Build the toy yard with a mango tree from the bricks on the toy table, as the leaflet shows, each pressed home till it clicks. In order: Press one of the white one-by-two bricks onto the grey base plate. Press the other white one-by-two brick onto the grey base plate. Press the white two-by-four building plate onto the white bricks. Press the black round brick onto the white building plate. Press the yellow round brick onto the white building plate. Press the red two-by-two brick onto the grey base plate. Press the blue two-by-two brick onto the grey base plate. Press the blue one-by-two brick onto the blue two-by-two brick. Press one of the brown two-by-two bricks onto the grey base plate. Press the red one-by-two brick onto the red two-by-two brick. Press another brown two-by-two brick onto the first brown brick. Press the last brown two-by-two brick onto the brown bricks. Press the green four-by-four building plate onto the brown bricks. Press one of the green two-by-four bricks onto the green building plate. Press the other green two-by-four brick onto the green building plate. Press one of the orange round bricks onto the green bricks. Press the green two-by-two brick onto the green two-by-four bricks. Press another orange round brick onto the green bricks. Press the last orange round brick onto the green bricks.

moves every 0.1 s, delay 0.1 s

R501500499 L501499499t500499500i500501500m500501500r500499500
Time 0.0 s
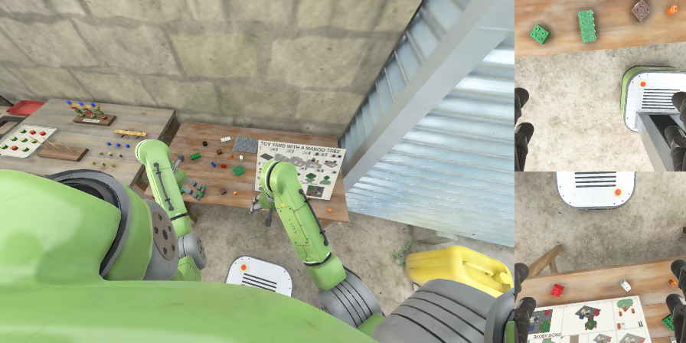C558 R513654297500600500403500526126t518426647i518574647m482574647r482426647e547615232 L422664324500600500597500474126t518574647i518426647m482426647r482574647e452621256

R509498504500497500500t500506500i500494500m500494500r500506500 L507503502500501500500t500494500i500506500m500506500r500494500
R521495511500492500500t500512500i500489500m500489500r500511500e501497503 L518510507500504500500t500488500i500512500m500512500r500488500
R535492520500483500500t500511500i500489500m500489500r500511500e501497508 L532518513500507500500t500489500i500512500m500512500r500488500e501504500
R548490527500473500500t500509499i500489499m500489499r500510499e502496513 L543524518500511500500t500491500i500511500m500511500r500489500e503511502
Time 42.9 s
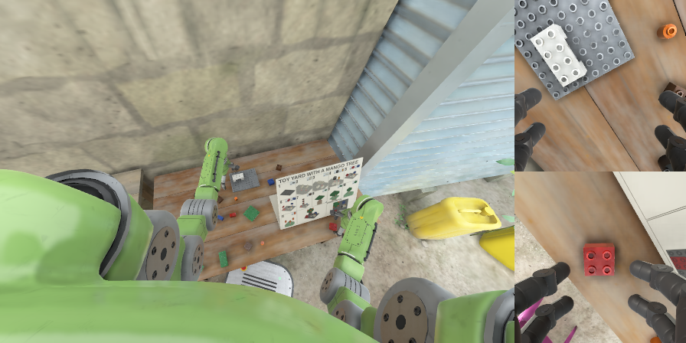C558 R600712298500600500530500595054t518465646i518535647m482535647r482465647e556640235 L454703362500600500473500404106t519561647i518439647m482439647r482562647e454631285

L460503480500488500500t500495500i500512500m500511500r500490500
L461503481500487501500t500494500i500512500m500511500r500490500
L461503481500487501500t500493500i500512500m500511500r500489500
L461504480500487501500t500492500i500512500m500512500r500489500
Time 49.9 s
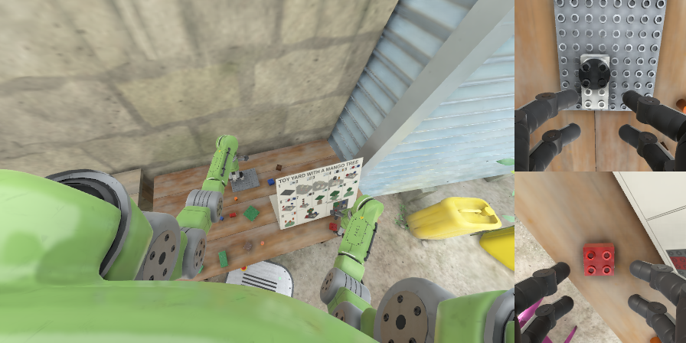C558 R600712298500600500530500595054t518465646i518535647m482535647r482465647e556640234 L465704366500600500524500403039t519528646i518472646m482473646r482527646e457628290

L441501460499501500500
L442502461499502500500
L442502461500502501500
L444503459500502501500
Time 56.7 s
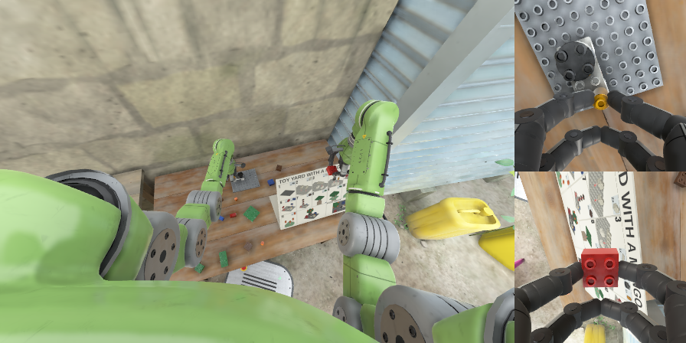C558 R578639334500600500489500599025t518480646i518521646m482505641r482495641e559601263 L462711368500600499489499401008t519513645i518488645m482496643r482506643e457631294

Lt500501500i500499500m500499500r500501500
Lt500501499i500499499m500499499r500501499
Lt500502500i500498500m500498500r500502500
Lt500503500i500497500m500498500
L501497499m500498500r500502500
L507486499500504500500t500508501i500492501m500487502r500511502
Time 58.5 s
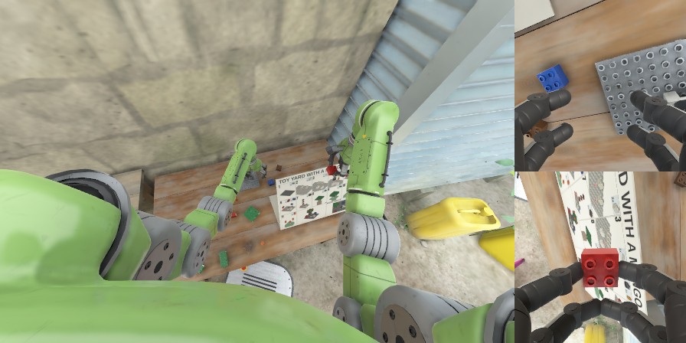C558 R578639334500600500490500599025t518480646i518521646m482505641r482495641e559601262 L500703366519598508403518516054t519535647i518465646m482466646r482535646e465633288

L531501498513543499500
L534504497514543499500
L536506497514541499500
L531511498512534500500
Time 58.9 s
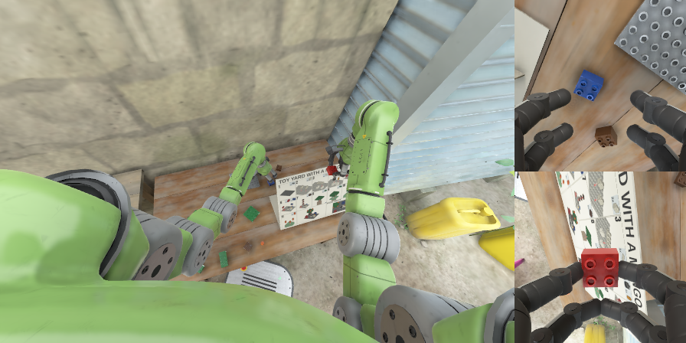C558 R578639334500600500490500599025t518480646i518521646m482505641r482495641e559601262 L515704366527595512434510575054t519535647i518465646m482466646r482535646e469634287

L523517498510525500500
L512516498506513500500
L503513499
L499507499
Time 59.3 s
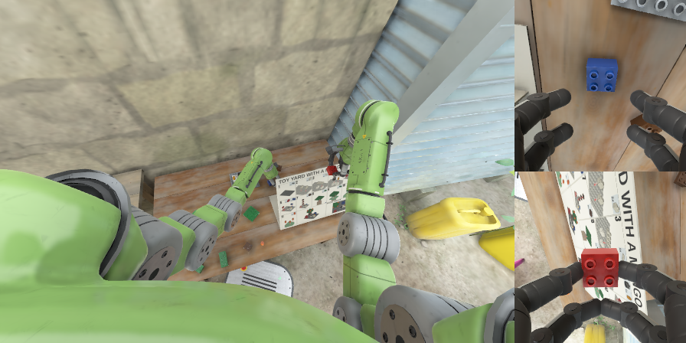C558 R578639334500600500489500599025t518480646i518521646m482505641r482495641e559601262 L524710365531594513460500592054t519535647i518465646m482466646r482535646e472633288

hold
hold
hold
L499508499500501500500t500497500i500502500m500503500r500497500
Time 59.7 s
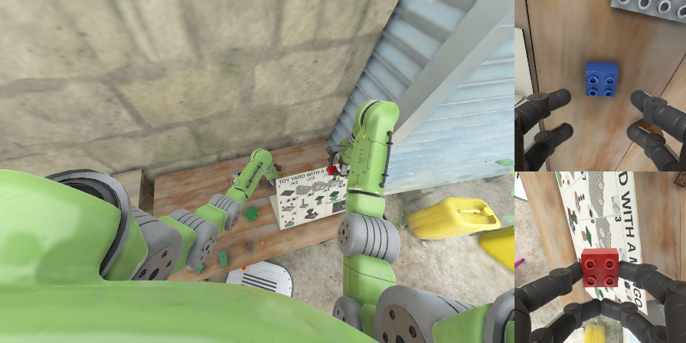C558 R578639334500600500490500599025t518480646i518521646m482505641r482495641e559601262 L524712365531594514460500592054t519535647i518465646m482466646r482535646e472633289

L498516499500502500500t500492500i500508500m500508500r500492500
L498514499t500488500i500512500m500512500r500488500
L498506499t500488500i500512500m500512500r500488500
L499502499t500488500i500512500m500512500r500488500
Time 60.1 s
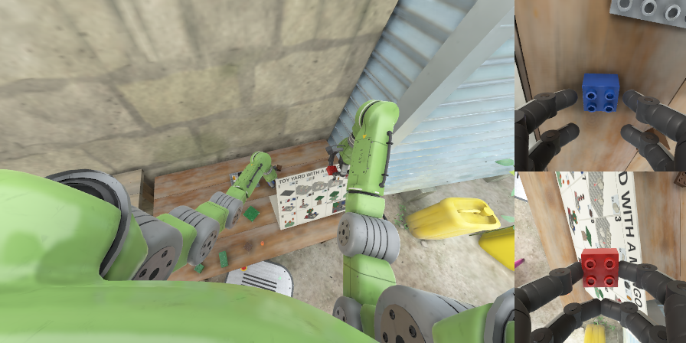C558 R578639334500600500489500599025t518480646i518521646m482505641r482495641e559601262 L523717365531594513461500592036t519526647i518473646m482474646r482527646e473633290

R499499498 Lt500496499i500504499m500504499r500495499
Lt500489495i500517494m500516494r500484494
Lt500479490i500531485m500527486r500473486
Lt500473487i500538480m500533482r500468482
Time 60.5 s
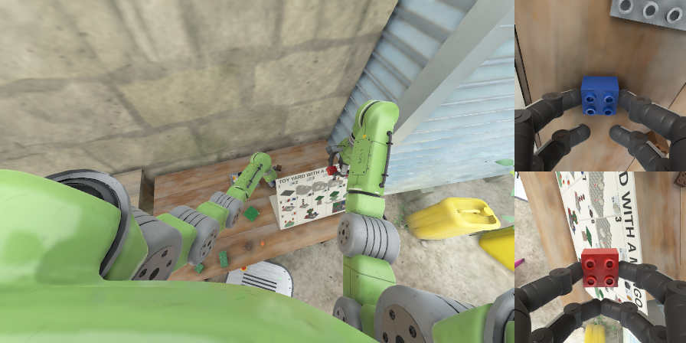C558 R578639333500600500490500599025t518480646i518521646m482505641r482495641e559601262 L523718365531594513461500592026t519520646i518478646m482487644r482513644e473633291

Lm500522487r500478487
L499496498t500472487i500539480m500521489r500479489
L499485497499499501500
L499473494497497503500
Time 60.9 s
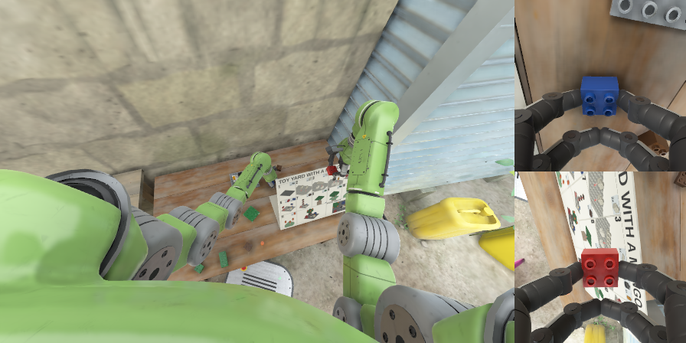C558 R578639333500600500490500599025t518480646i518521646m482505641r482495641e559601262 L523716365531594513461500592025t519519646i518478646m482495640r482505640e473633290

L498465486492489512500
L497462479487481520500
L498467480488482519500
L498477484492487514500
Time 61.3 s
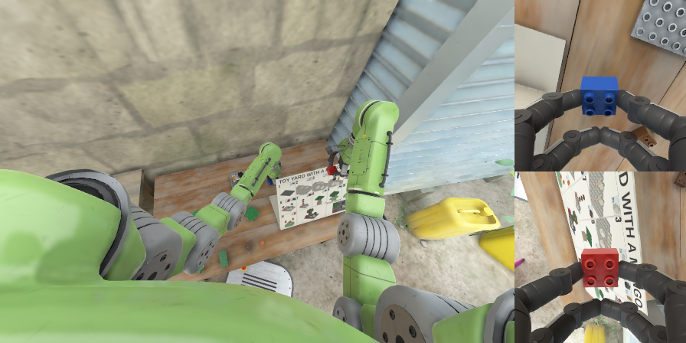C558 R578639333500600500490500599025t518480646i518521646m482505641r482495641e559601262 L522703360514599506447502585025t519519646i518478646m482495641r482505641e476631289

L498487491496493508500
L498496496498498503500
hold
hold
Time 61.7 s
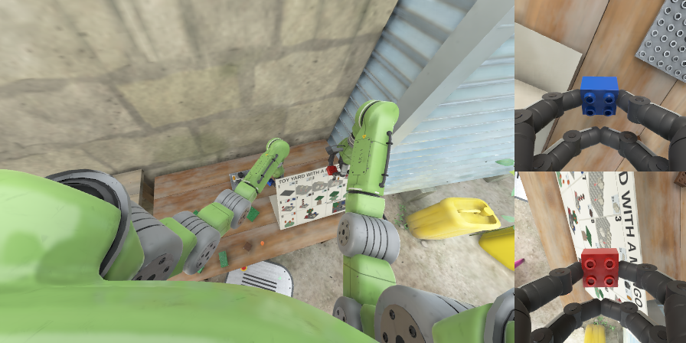C558 R578639334500600500489500599025t518480646i518521646m482505641r482495641e559601262 L521697355500600501437500578025t519519646i518478646m482495641r482505641e479628290

B500500501
B504498507
B510494520
B517491535
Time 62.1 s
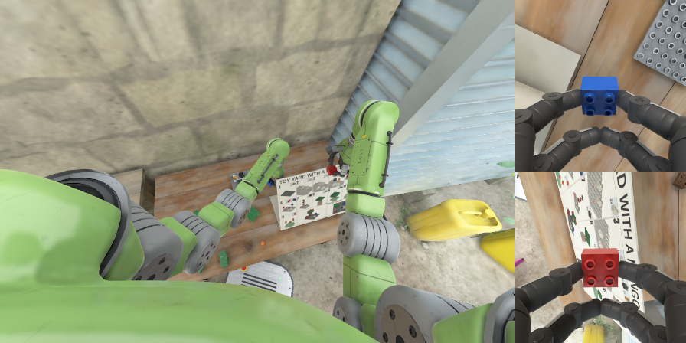C558 R578639334500600500489500599025t518480646i518521646m482505641r482495641e559601263 L521697356500600500437500578025t519519646i518478646m482495641r482505641e479628291

B523488547
L501500502 B528485557
B532483566
B534482571
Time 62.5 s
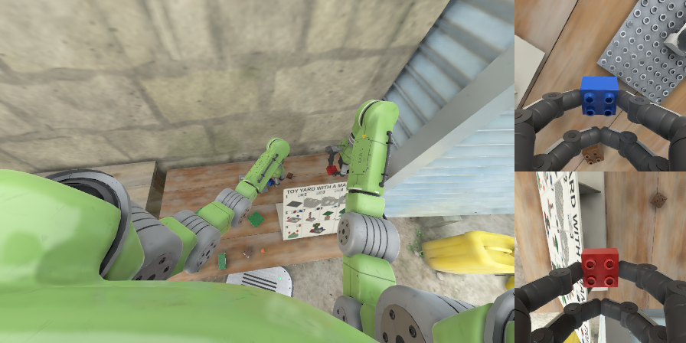C558 R578639334500600500490500599025t518480646i518521646m482505641r482495641e559601260 L521697356500600500437500578025t519519646i518478646m482495641r482505641e480628290

L499499498500500500500 B536482573
B535482571
L498499499 B533483567
B529485560
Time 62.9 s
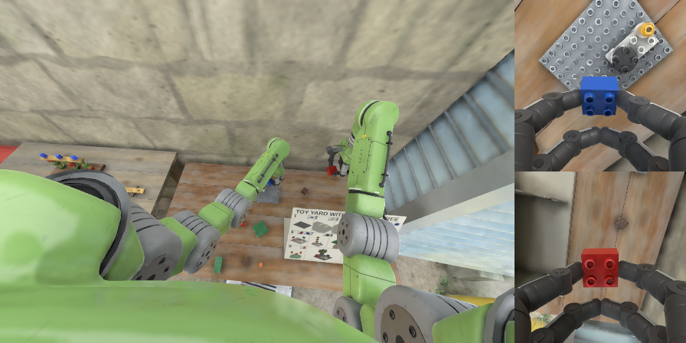C558 R577639334500600500489500599025t518480646i518521646m482505641r482495641e558601259 L521697355500600500437500578025t519519646i518478646m482495641r482505641e479628289

B524488550
B518490539
B512493525
B505497511
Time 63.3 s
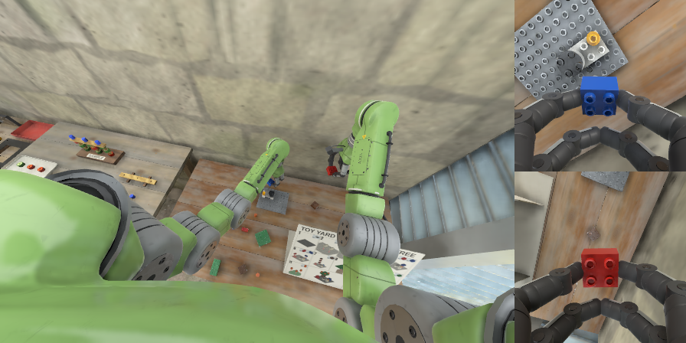C558 R577639333500600500489500599025t518480646i518521646m482505641r482495641e558601260 L520697355500600500437500578025t519519646i518478646m482495641r482505641e479628288

hold
hold
hold
hold
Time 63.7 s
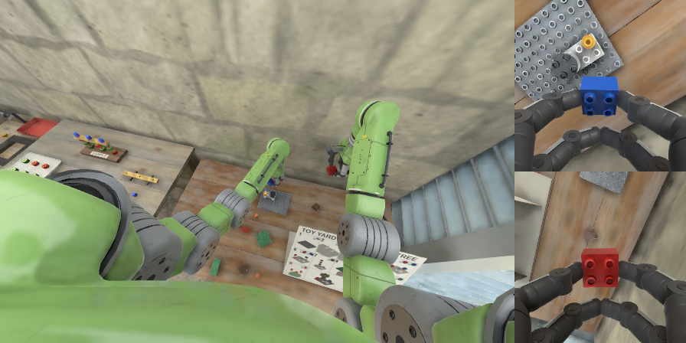C558 R578639333500600500489500599025t518480646i518521646m482505641r482495641e559601263 L521697355500600500437500578025t519519646i518478646m482495641r482505641e479628290

hold
hold
hold
Rt500528486i500461480
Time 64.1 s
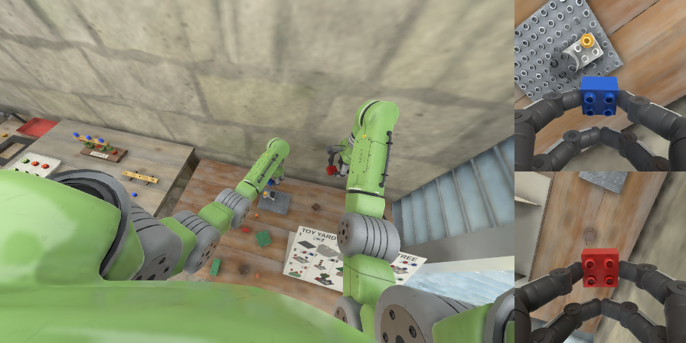C558 R578639333500600500489500599025t518480646i518521646m482505641r482495641e559601262 L521697355500600500437500578025t519519646i518478646m482495641r482505641e479628290

hold
L499499498500499500500
L498500494499491500500
L497500489498480501500
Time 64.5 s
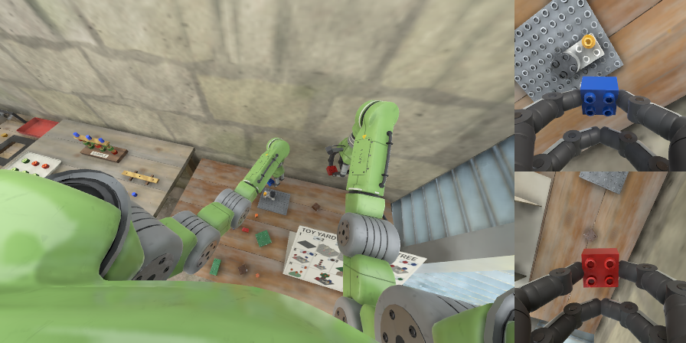C558 R578639334500600500490500599025t518480646i518521646m482505641r482495641e559601263 L521697355500600500435500576025t519519646i518478646m482495641r482505641e479628290

L495500485498468502500
L495499483497460502500
L495500482497456503500
L495500484497455504500
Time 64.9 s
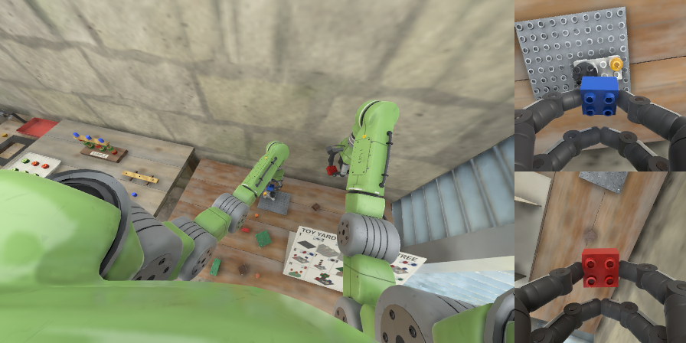C558 R578639333500600500490500599025t518480646i518521646m482505641r482495641e559601262 L519697349499600496406500535025t519519646i518478646m482495641r482505641e478629287

L496500486497455504500
L496500487497455505500
L496500487497456505500t499473487i501540479m500521487r500479487
L496500487497455506500
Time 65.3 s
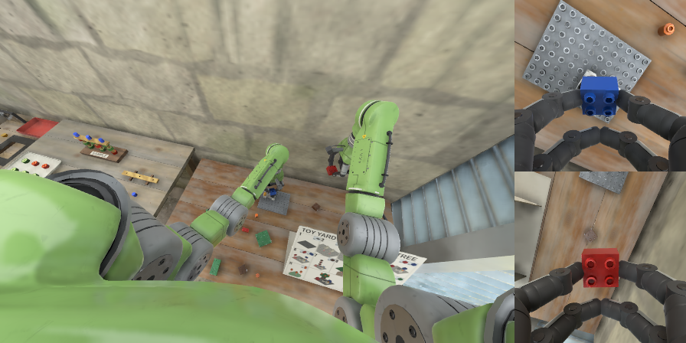C558 R578639334500600500490500599025t518480646i518521646m482505641r482495641e559601263 L517698342497599490405493469025t519519646i518478646m482495641r482505641e477628285

L496500488498455507500
L496500488498455508500
L496501487498456509500e500497499
L497501487499456509500e500500499
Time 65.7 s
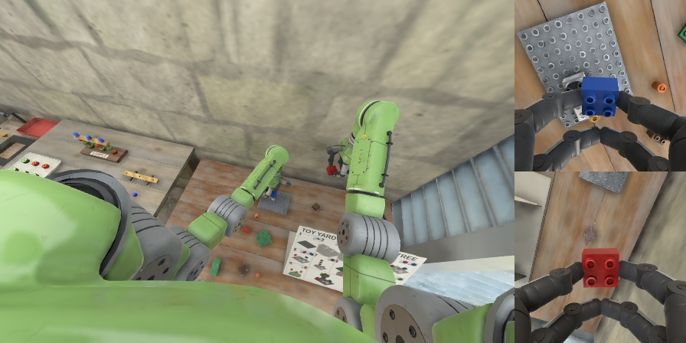C558 R578639334500600500490500599025t518480646i518521646m482505641r482495641e559601263 L515698337494598484447483417025t518519646i518478646m482495641r482505641e476626284

Re500501501 L497502488499456509500e500497499
L496502488499456510500
L496503487499456511500
L496503486499457512500
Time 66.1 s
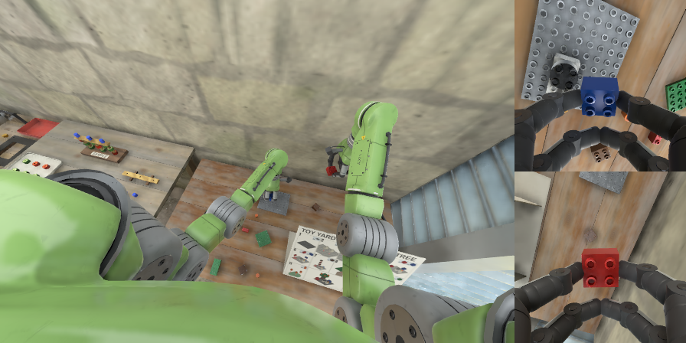C558 R578640334500600500490500599025t518480646i518521646m482505641r482495641e559602263 L514700332493597478512479403025t518519646i518478646m482495641r482505641e476625283

L496505487500457512500
L496508488500457513500
L498512492500457514500
L499516497501458514500
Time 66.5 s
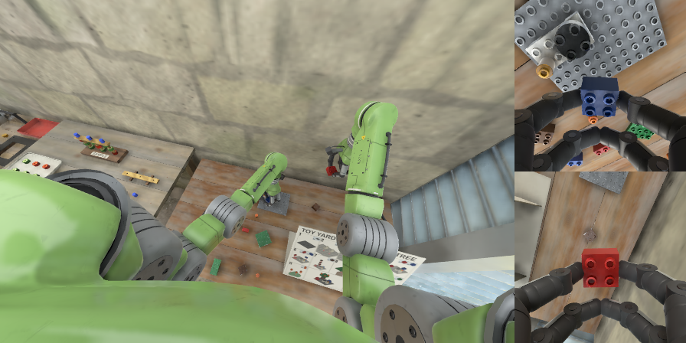C558 R578640334500600500490500599025t518480646i518521646m482505641r482495641e559602263 L513703327491595472571487431025t518519646i518478646m482495641r482505641e476623283

L499518500501466511500e506501511
L500517500501477508500
L500515499501488504500
L500513499500496501500
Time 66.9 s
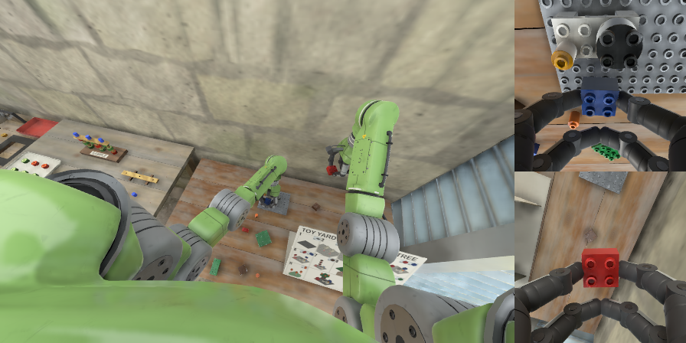C558 R578639334500600500490500599025t518480646i518521646m482505641r482495641e559601262 L513710326489594468595501469025t518519646i518478646m482495641r482505641e479622287

L499508499
L499502499501500500500
hold
hold
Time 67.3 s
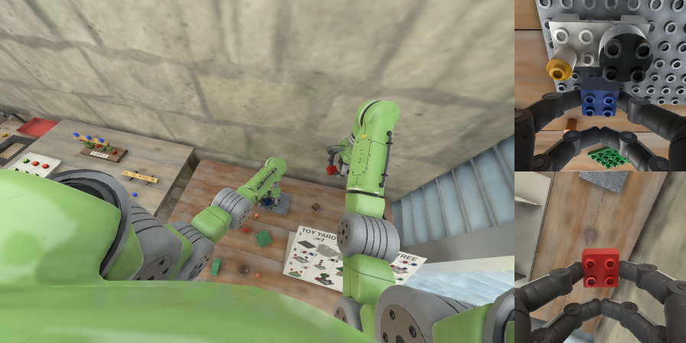C558 R578639334500600500490500599025t518480646i518521646m482505641r482495641e559601263 L512713326489594468596501471025t518519646i518478646m482495641r482505641e480622288

L499502501500499500500
L499504502500498500500
L499503501
hold
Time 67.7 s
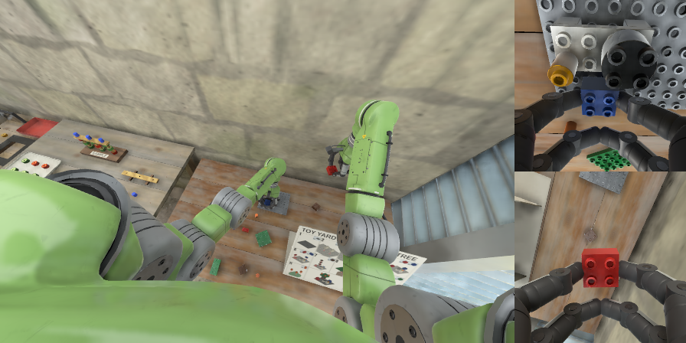C558 R578639334500600500490500599025t518480646i518521646m482505641r482495641e559601263 L512714327490594468596501472025t518519646i518478646m482495641r482505641e480622289

hold
hold
L500502498
L500504498500499500500
L499505498
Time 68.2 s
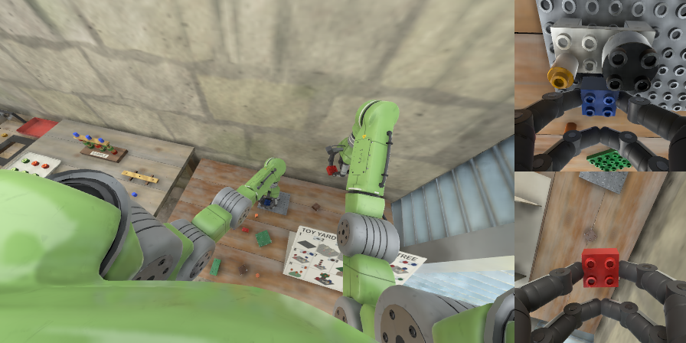C558 R578639334500600500490500599025t518480646i518521646m482505641r482495641e559601263 L512715327490594468596501472025t518519646i518478646m482495641r482505641e480623289

L498507498
L498509497t501473487i499540479
L497509496i499540479
L497508497
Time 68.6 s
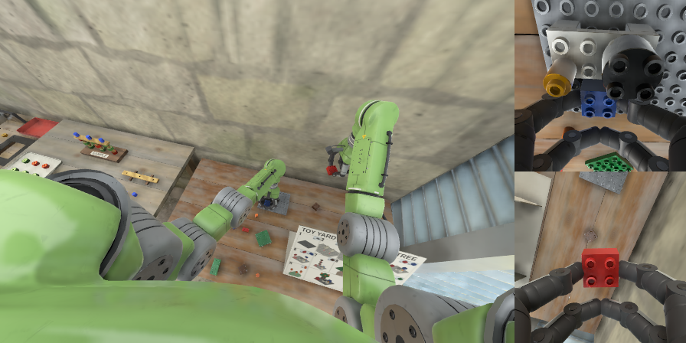C558 R578639334500600500490500599025t518480646i518521646m482505641r482495641e559601263 L513717327490594468596501473025t518519646i518478645m482495641r482505641e480623290

hold
hold
L498503499t501479491i500531487m500516491r500484491
L499499500t500493497i500511497m500506497r500494497
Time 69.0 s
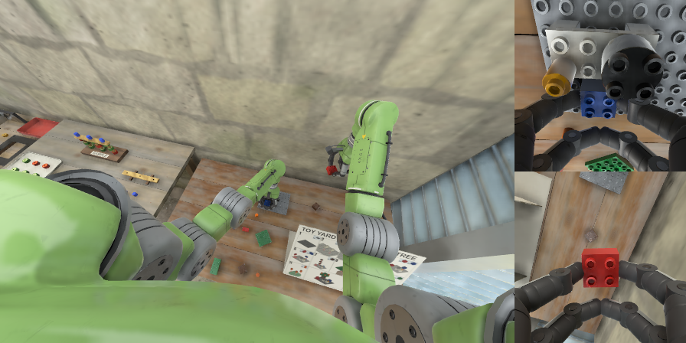C558 R578639334500600500490500599025t518480646i518521646m482505641r482495641e559601264 L513717328490595469596501473024t518519645i518478645m482495641r482505641e480623290

L499499500t500501500i500500501m500499500r500501500
Lt500501500i500499500m500499500r500501500
Lt500501500i500498500m500499500r500501500
Lt500501500i500498500m500498500r500502500
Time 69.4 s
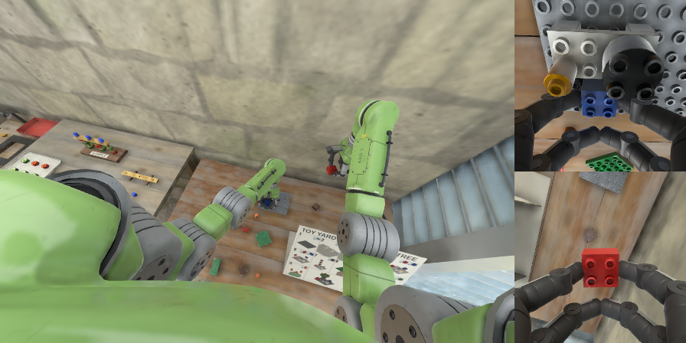C558 R578639334500600500490500599025t518480646i518521646m482505641r482495641e559601263 L512716327490594468596501473029t518521646i518477646m482493642r482507642e480623289

Lt500505500i500495500m500492501r500508501
L500499499t500508500i500494500m500485503r500515503
Lt501506500i500495500m500484504r500515504
Lt501501500i500499500m500487503r500512503
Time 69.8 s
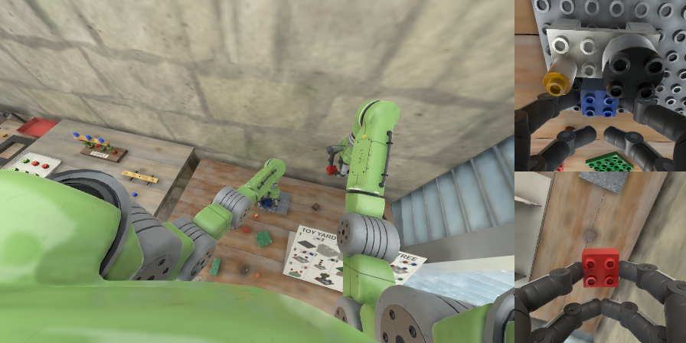C558 R578639334500600500490500599025t518480646i518521646m482505641r482495641e559601263 L512716327490594468596501473037t518526646i518472646m482487643r482514643e480623290

R498502500500499500500 L498497498t500502500i500498500m500489502r500510502
R492513502500496500500 L492487495500502500500t500506500i500495500m500488501r500512501
R484526504500491500500 L483478489500505500500t500507501
R476539507500484499500 L466480478501513499500
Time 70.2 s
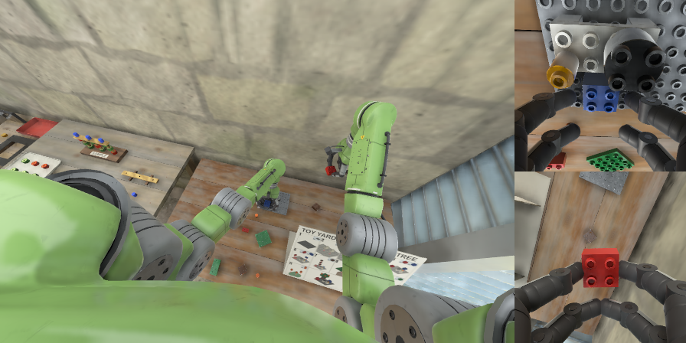C558 R576642334500600500487500599025t518480646i518521646m482505641r482495641e559603263 L511714326489594468596501472045t518530646i518469646m482471646r482528646e479623287

R470548510500478499500e490526503 L451487469501522499500
R468552511501473500500e489522503 L444492464500529500500e465512448
R468553511501471500500 L443496464500532500500e466512448
R469554511501469500500e494513502 L443498464499532501500e468509448
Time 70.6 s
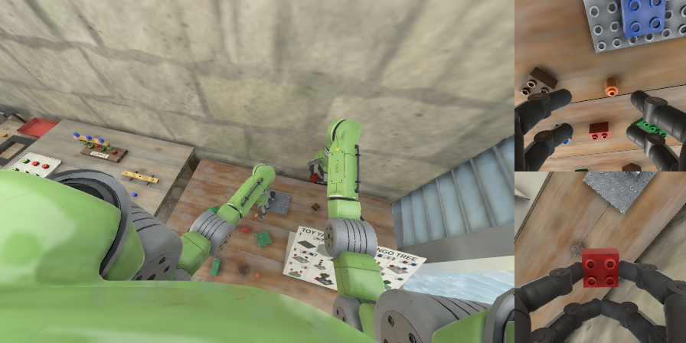C558 R567659338501600499462502593025t518480646i518521646m482505641r482495641e555613264 L496708317484595473587501451053t519535647i518466646m482466646r482534646e465626268

R470553512501468500500 L447499466498529502500
R470553511500468500500 L456503472498521502500
R469554511500470500500 L467508479498513502500
R470554512501473500500 L483511489499507502500
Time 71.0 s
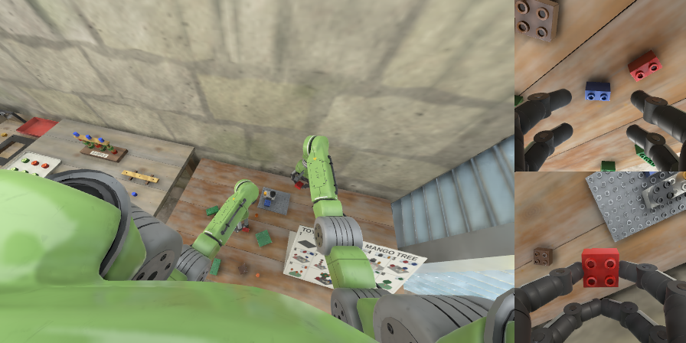C558 R552685344502600498421503561025t518480646i518521646m482505641r482495641e550618269 L471707302473595482555500417054t519535647i518466646m482465646r482534646e453628248

R473552510501477501500 L494512496
R481544507501484501500
R488534504501491500500
R494522501502496500500
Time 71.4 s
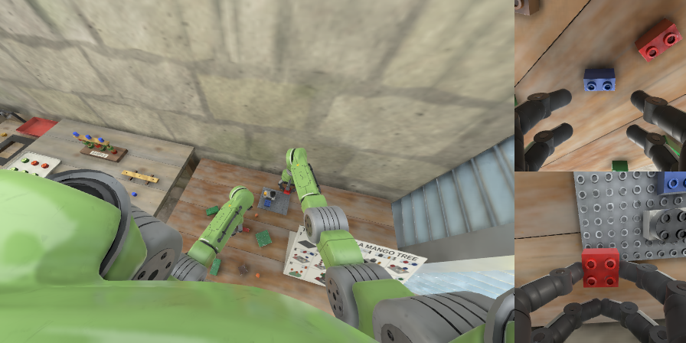C558 R541707348502600498405503532025t518480646i518521646m482505641r482495641e546621276 L466711299470594483550500413054t519535647i518466646m482465646r482534646e451629244

R499513499
R501506499
L501500499
hold
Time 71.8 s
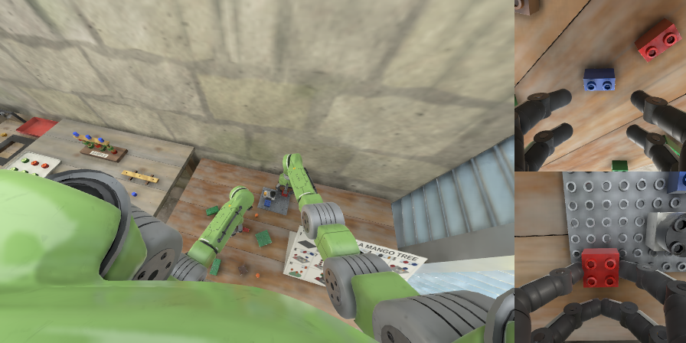C558 R540714349502600499404502529025t518480646i518521646m482505641r482495641e545621279 L466711299470594483550500413054t519535647i518466646m482465646r482534646e451629244

hold
hold
hold
R500502499
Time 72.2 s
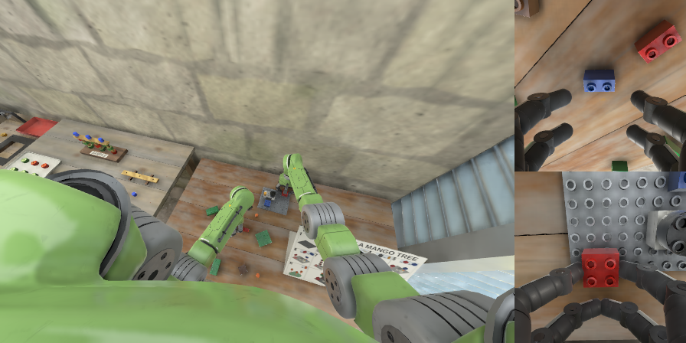C558 R540714349502600499404502529025t518480646i518521646m482505641r482495641e545621278 L466711299470594483550500413054t519535647i518466646m482465646r482534646e451629244

R501505499
R501506498
R501505499
R500505498
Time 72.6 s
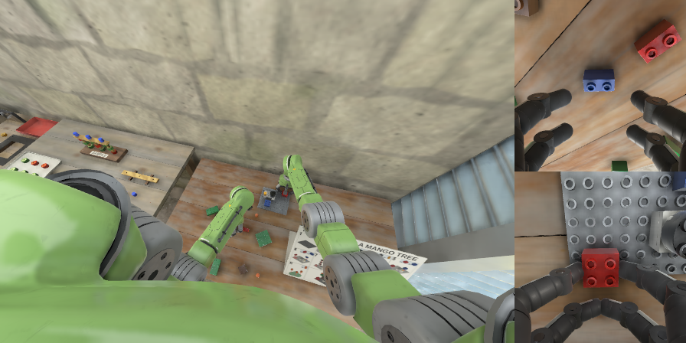C558 R540716349502600499404502529025t518480646i518521646m482505641r482495641e545621279 L466711299470594483550500413054t519535647i518466646m482465646r482534646e451629244

R500506497
R500509497
R500511496
hold
